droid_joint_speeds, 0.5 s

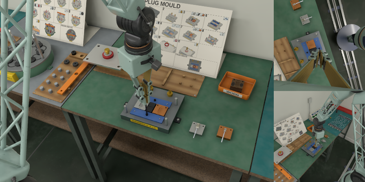R joints 12 22 131 0 27 -75, 556 -114 912, 0 0 -100, -89 45 0, 3. Torso joints 34. Base. Camera -55 -458 1672, 60 36 -72, 44 -90 -9

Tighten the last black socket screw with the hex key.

[0.00, -0.01, 0.02, 0.00, -0.01, -1.53, 1.00, 0.000, 0.000, 0.000, 0.000]
